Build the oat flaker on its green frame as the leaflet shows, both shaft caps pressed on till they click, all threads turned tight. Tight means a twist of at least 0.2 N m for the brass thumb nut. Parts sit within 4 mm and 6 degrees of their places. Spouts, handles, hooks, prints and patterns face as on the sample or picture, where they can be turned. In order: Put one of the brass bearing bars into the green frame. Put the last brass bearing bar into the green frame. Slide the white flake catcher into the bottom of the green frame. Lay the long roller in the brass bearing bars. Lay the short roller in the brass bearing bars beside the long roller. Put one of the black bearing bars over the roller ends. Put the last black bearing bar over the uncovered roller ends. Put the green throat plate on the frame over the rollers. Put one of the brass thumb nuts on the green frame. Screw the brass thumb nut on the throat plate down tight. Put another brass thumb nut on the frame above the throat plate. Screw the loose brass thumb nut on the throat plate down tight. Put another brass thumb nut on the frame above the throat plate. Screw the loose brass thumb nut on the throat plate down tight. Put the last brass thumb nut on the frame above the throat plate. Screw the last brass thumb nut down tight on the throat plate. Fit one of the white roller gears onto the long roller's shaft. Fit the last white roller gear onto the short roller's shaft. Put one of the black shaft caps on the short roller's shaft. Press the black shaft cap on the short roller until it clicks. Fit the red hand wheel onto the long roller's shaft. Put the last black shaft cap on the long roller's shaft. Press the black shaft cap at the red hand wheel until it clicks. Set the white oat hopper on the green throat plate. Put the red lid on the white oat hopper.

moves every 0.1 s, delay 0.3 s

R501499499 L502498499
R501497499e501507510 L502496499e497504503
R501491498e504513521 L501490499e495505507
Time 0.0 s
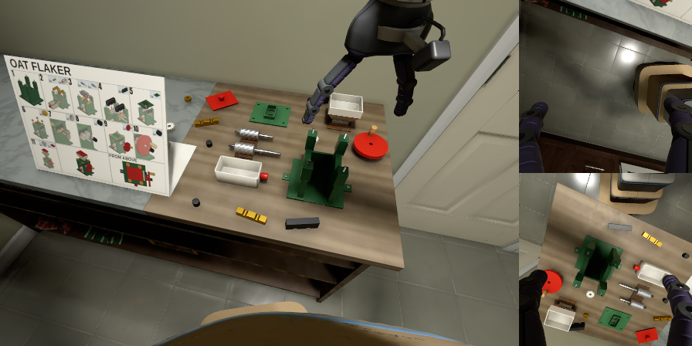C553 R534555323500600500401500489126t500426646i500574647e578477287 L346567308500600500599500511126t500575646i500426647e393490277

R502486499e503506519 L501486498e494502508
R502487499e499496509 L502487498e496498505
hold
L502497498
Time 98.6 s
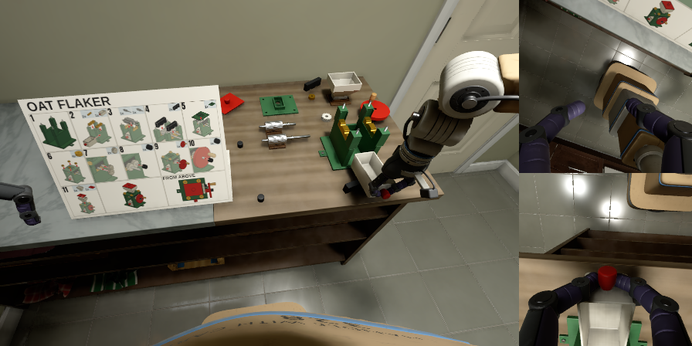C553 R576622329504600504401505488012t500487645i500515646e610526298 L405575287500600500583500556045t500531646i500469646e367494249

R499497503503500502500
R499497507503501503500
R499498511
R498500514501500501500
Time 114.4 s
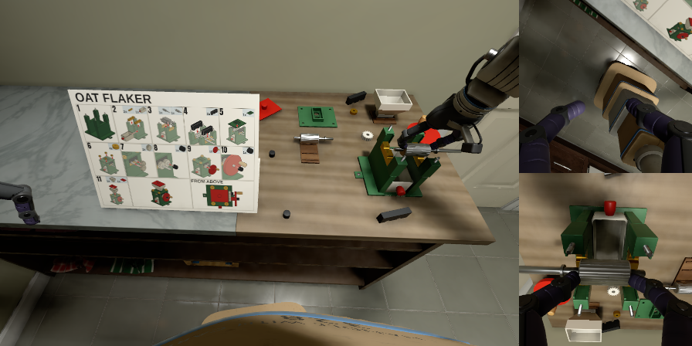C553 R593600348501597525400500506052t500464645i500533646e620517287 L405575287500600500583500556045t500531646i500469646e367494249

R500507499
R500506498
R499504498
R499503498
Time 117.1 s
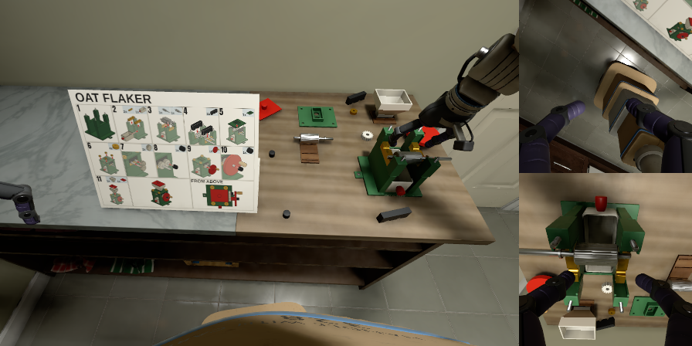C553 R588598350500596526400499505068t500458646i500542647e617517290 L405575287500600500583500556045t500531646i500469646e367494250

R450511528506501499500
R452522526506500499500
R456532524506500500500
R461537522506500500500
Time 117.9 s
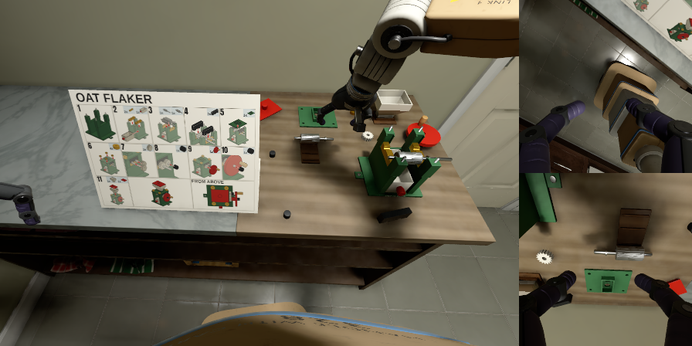C553 R549605374503592539400500506066t500459646i500541647e583521311 L405575287500600500583500556045t500531646i500469646e368494249

R493508504
hold
hold
hold
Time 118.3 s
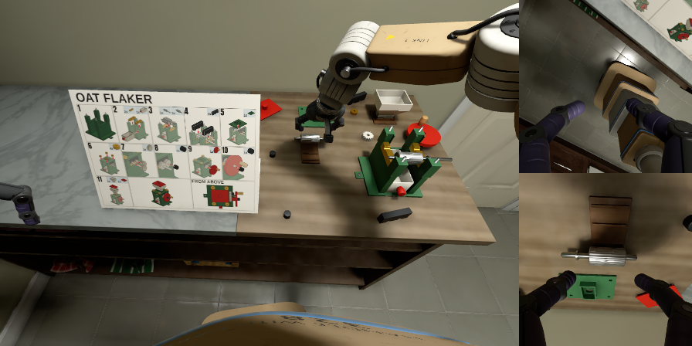C553 R538617380503591542400500506066t500459646i500541647e570530314 L405575287500600500583500556045t500531646i500469646e368494249

hold
R502499499
R503499499
hold
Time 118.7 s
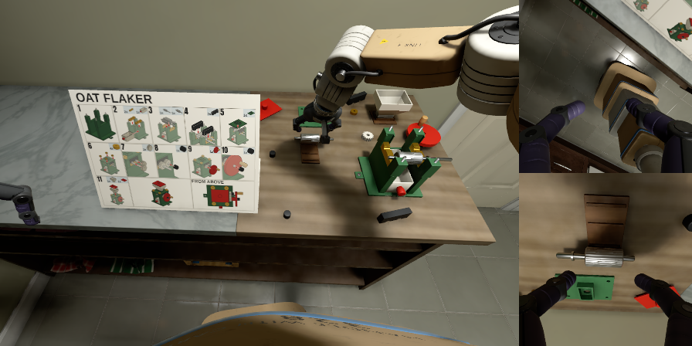C553 R538617381503590543400500506066t500459646i500541647e569531314 L405575287500600500583500556045t500531646i500469646e368494249

R502499498
hold
hold
R501508503
R501517507
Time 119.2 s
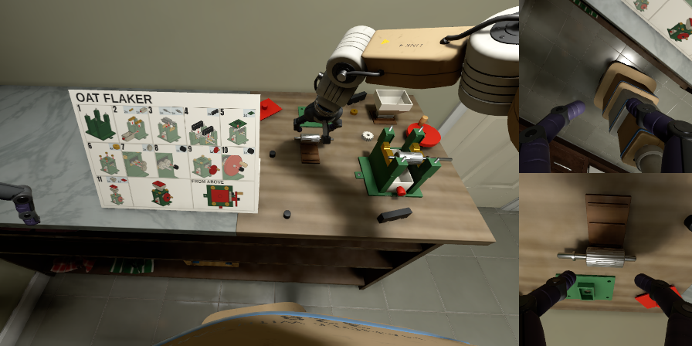C553 R538617381503590543400500506066t500459646i500541647e570531314 L405575287500600500583500556045t500531646i500469646e368494249

R501520508
R501517507501500501500
R501513505
R502509503
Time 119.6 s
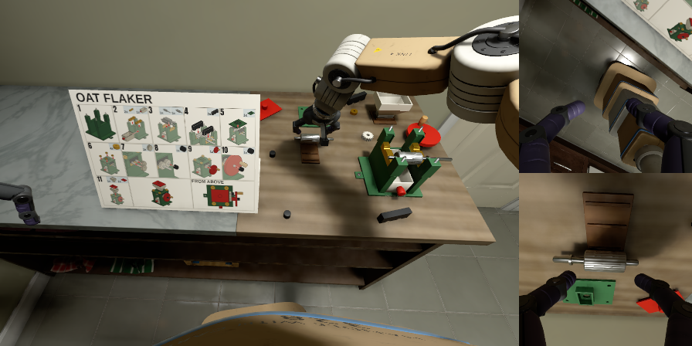C553 R538622383503590543400500506066t500459646i500541647e568534314 L405575287500600500583500556045t500531646i500469646e368494249

R501507502
R501506502
hold
hold
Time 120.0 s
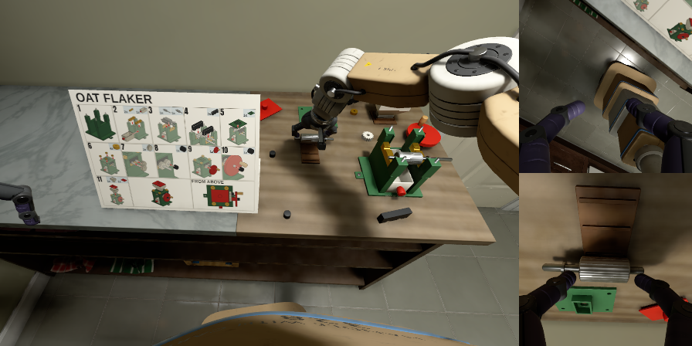C553 R538628386502590543400500506066t500459646i500541647e564539314 L405575287500600500583500556045t500531646i500469646e368494249

hold
Rt500505500i500495500
hold
hold
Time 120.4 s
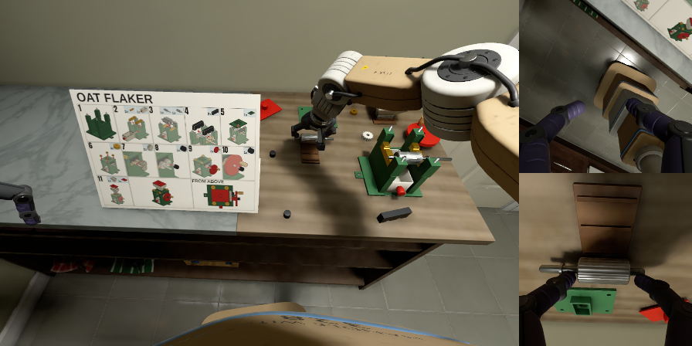C553 R538629387502590544400500506066t500458646i500541646e563541314 L405575287500600500583500556045t500531646i500469646e368494250

Rt500505500i500495500
Rt500505500
hold
Rt500506499i500491499
R501502499t500519496i500472494
Rt500531491i500458485
Rt500533489i500457482
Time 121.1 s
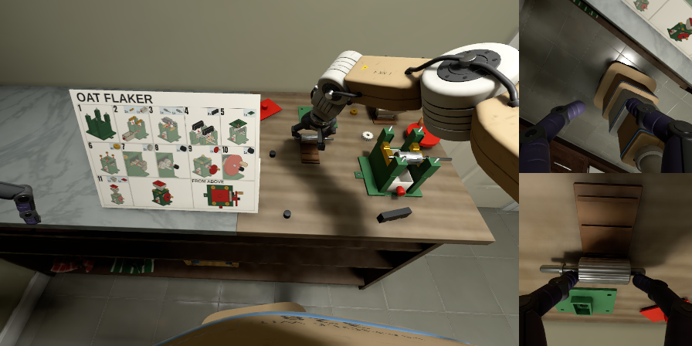C553 R539629387503590544400500506061t500461646i500538646e562541314 L405575287500600500583500556045t500531646i500469646e368494250

Rt500536488i500455481
hold
R501501499500500500500
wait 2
R501491499
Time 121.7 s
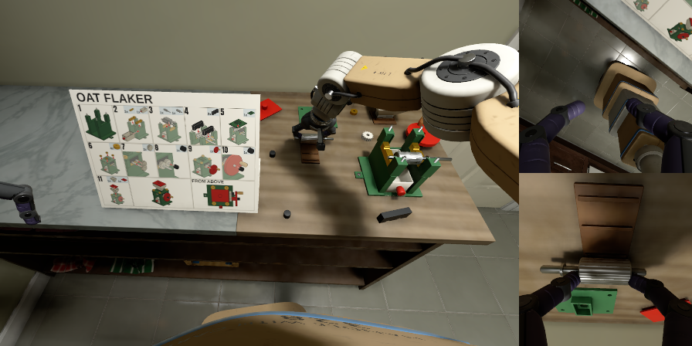C553 R539629387503590544400500506052t500464645i500533645e562541314 L405575287500600500583500556045t500531646i500469646e368494250

R502479498
R510464494e519472503
R520454487t500533488i500453479e532463500 Le501500502
R531454481t500518494i500478490e542464496
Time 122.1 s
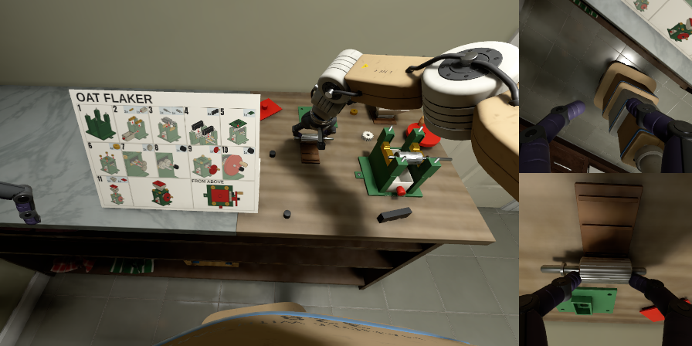C553 R539627386503590543400500506052t500466645i500534646e563540314 L405575287500600500583500556045t500531646i500469646e368494249

R539455478i500481492e547465490
R534464481t500492507i500513511
R520480489t500495505i500510509
Rt500500503i500508507
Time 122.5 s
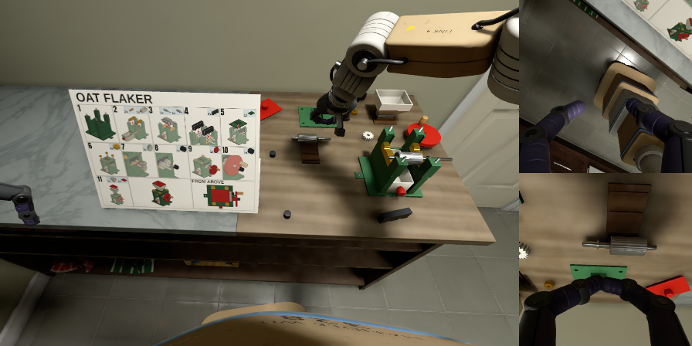C553 R547610381503590544400500506000t500491640i500502637e576527313 L405575286500600500583500556045t500531646i500469646e368494249

Rt500505502i500501503
Rt500506501i500497501
R501498498t500505500i500496500
R501499498t500500499i500501500
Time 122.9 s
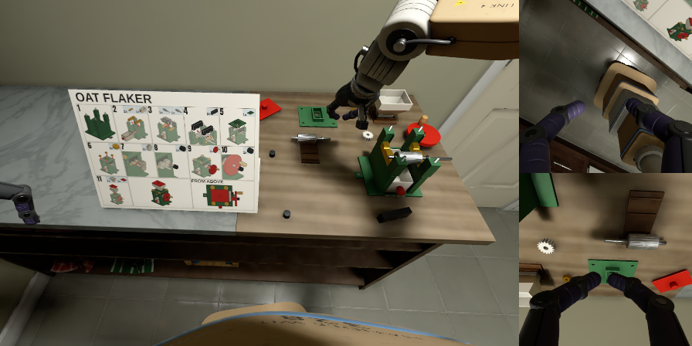C553 R554603378502590544400500506006t500488646i500510646e586519310 L405575287500600500583500556045t500531646i500469646e367494249

R496502499t500484500i500515500
R490507501t500477500i500526500
R481513502t500470500i500530500
R473519503
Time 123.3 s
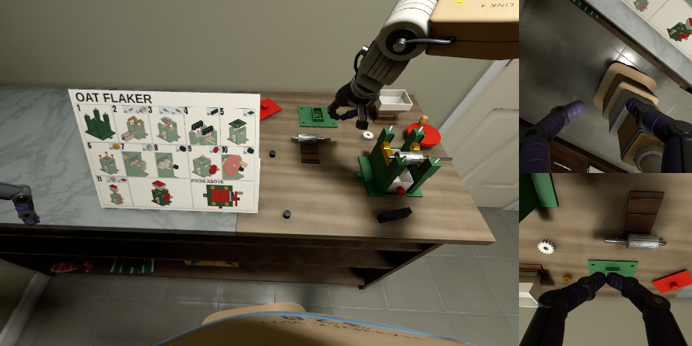C553 R554603378503590544400500506000t500492646i500509647e586519310 L405575287500600500583500556045t500531646i500469646e367494249

R470522503
R472521503t500496500
R477517502
R483512501
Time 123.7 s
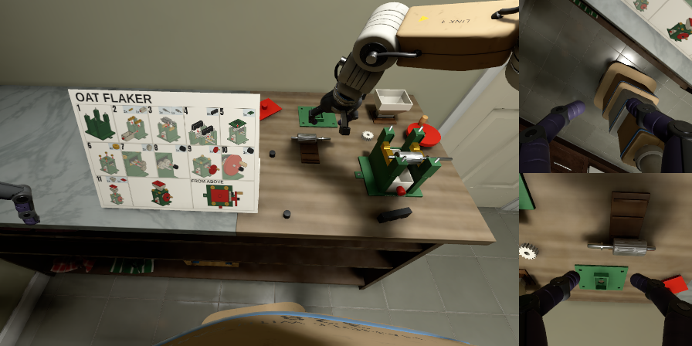C553 R545610379503590543400500506060t500461646i500538647e579524312 L405575287500600500583500556045t500531646i500469646e368494249

R491506499
hold
R501499499
hold
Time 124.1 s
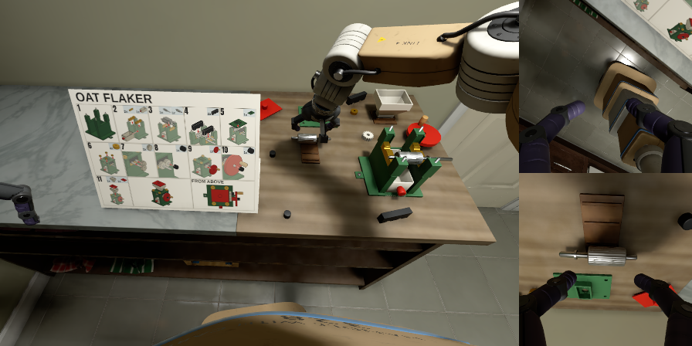C553 R536617381503590543400500506065t500459646i500541647e568530314 L405575287500600500583500556045t500531646i500469646e368494249

hold
R501505502
R502514506
R502519507500501500500
R502518508
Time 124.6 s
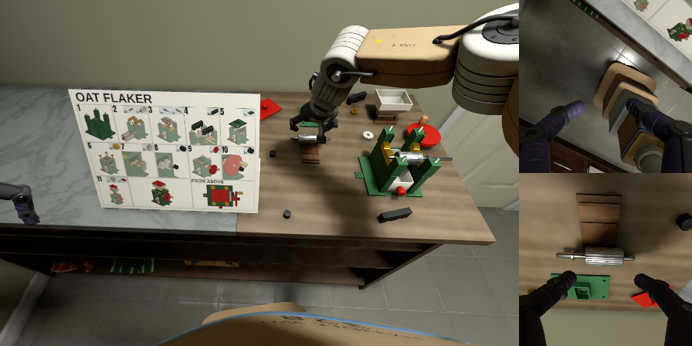C553 R535617381503590544400500506065t500459646i500541647e567531314 L405575287500600500583500556045t500531646i500469646e368494249

R501514506
R501510503
R501508501
R502506502
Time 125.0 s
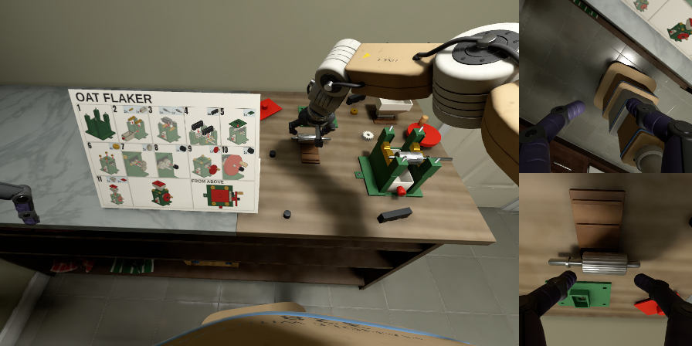C553 R536624384503590543400500507065t500459646i500541647e563537314 L405575287500600500583500556045t500531646i500469646e368494249

R502504501
hold
hold
Rt500502500i500498500
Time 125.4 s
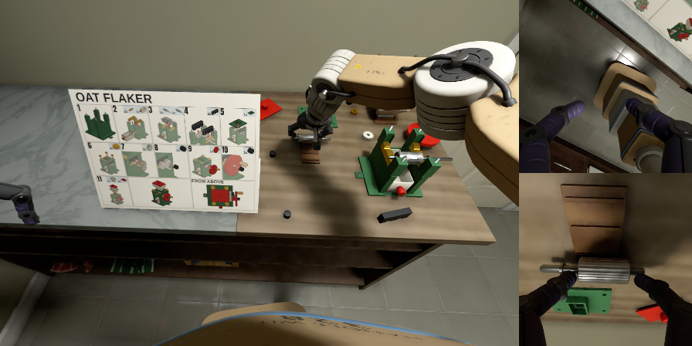C553 R536628386503590543400500507065t500459646i500541647e560541314 L405575287500600500583500556045t500531646i500469646e368494249

Rt500505500i500495500
hold
hold
Rt500505500i500495500
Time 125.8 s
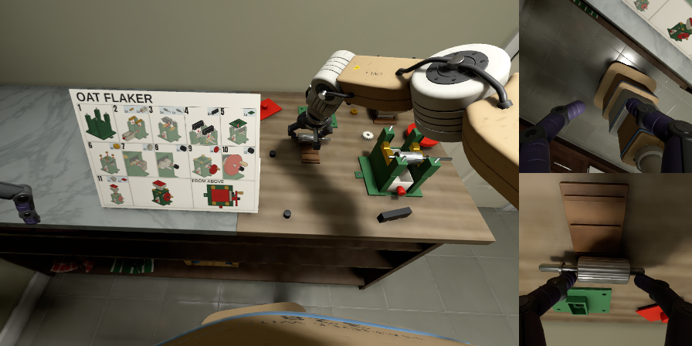C553 R536629387503590544400500507064t500460646i500540646e559541314 L405575287500600500583500556045t500531646i500469646e368494250

Rt500505500
Rt500503500i500497500
Rt500516497i500478496
Rt500528492i500461488
Rt500534489i500455482
Ri500457482
Rt500535488i500455481
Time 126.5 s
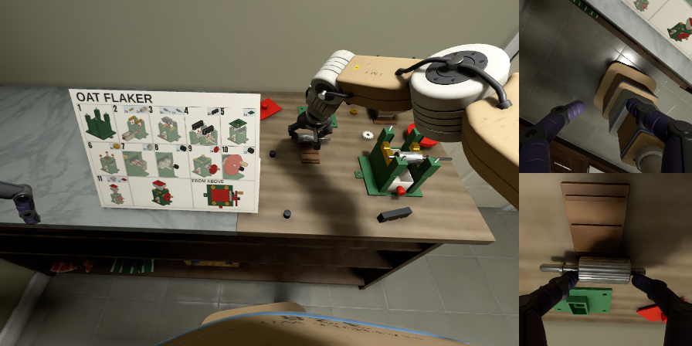C553 R536629387504590544400500507054t500463646i500534646e559541314 L405575287500600500583500556045t500531646i500469646e368494250

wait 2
R501491498
R502480497
R508467491e521473503
R515461480t500531488i500458480e535464502
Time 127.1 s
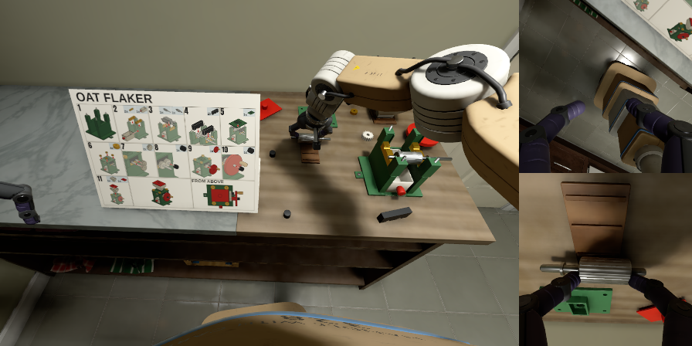C553 R536629387503590543400500507052t500465645i500533645e559541314 L405575287500600500583500556045t500531646i500469646e368494250

R525461468t500516495i500481493
R531465463t500490508i500514512
R522478474t500493507i500512511
Rt500502504i500509508
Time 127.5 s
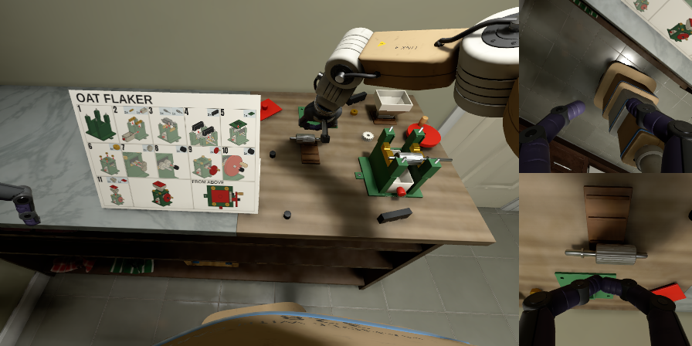C553 R540616381503590544400500507000t500491638i500501635e569532314 L405576286500600500583500556045t500531646i500469646e368494249

Rt500498503i500500502
Rt500470500i500496500
R500498498t500479499i500495500
Rt500499498i500495500
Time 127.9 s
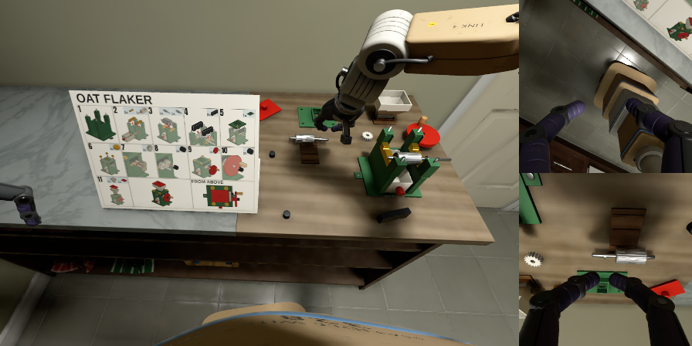C553 R546609373503590544400500507008t500487646i500511647e582523312 L405576287500600500583500556045t500531646i500469646e367494250

Rt500507499
hold
Rt500505500
hold
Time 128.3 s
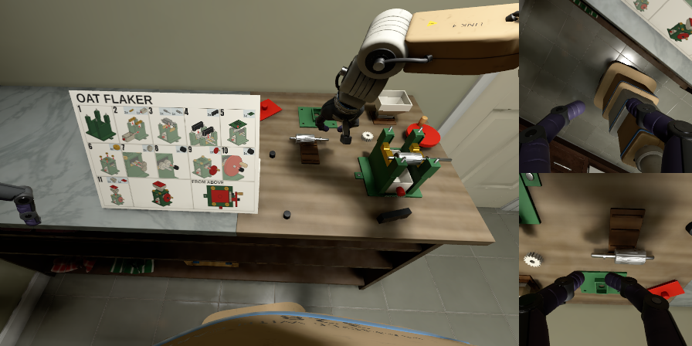C553 R546609373503590543400500507018t500472646i500506647e582523312 L405576287500600500583500556045t500531646i500469646e367494249

Rt500505500
Rt500506500
Rt500505500
Rt500506500
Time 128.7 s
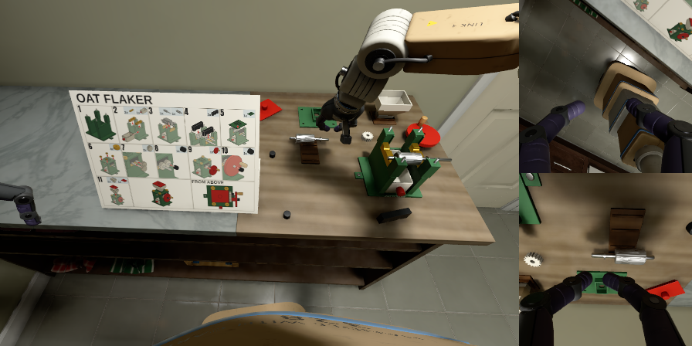C553 R546609373503590543400500507010t500478646i500504646e582523312 L405576287500600500583500556045t500531646i500469646e368494249

Rt500506500
R497501501t500493500i500518500
R490506505t500480500i500530500
R483511510t500474500i500534500
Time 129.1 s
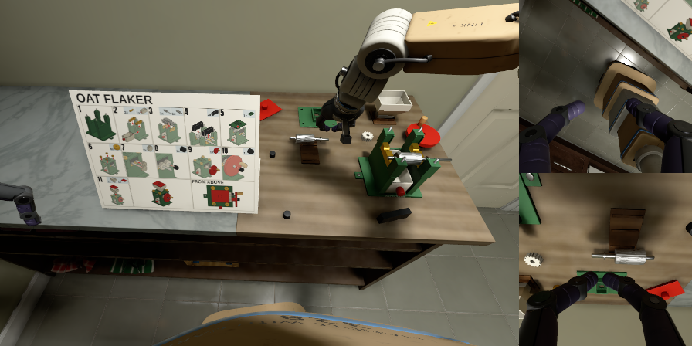C553 R546609373503590543400500507003t500485646i500504646e582523312 L405576287500600500583500556045t500531646i500469646e367494249

R476516514
R476515514
R481512510
R489507505
